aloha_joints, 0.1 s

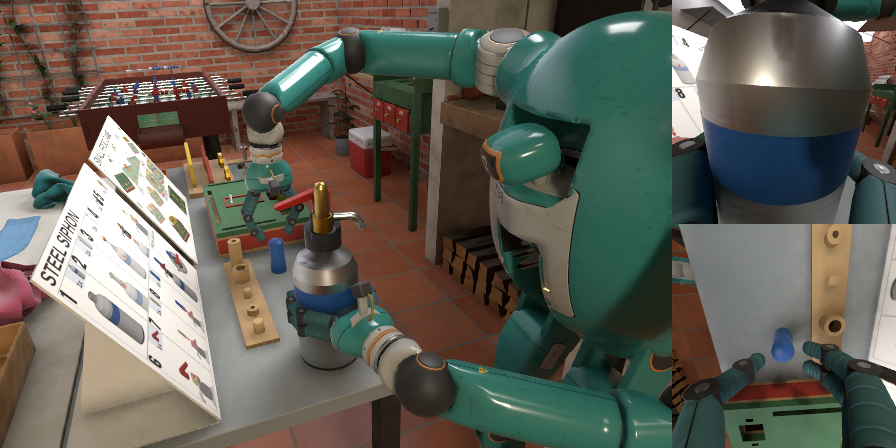R joints 87 67 -84 94 93 -75 42, 498 -280 97, 1 -1 -100, 100 4 1, 41, tips 0 -29 145, 12 28 147, -12 28 147. L joints 24 20 -22 93 -75 44 -169, 466 -28 96, 30 -95 0, -95 -30 0, 73, tips 0 45 145, 12 -45 146, -12 -45 146. Torso joints 478. Base. Camera 592 561 501, -23 -87 -43, -96 28 -4
[0.419, 0.344, -0.381, 1.622, -1.301, 0.773, -2.942, 0.58, 0.000, 0.045, 0.145, 0.012, -0.045, 0.146, -0.012, -0.045, 0.146, 1.515, 1.176, -1.467, 1.639, 1.628, -1.304, 0.735, 0.32, 0.000, -0.029, 0.145, 0.012, 0.028, 0.147, -0.012, 0.028, 0.147, 0.478, 0.000, 0.000, 0.000]

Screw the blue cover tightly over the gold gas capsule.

[0.419, 0.346, -0.382, 1.625, -1.303, 0.772, -2.937, 0.46, 0.000, 0.019, 0.141, 0.012, -0.020, 0.142, -0.012, -0.020, 0.142, 1.486, 1.163, -1.474, 1.637, 1.604, -1.277, 0.744, 0.26, 0.000, -0.026, 0.145, 0.012, 0.025, 0.147, -0.012, 0.025, 0.146, 0.478, 0.000, 0.000, 0.000]
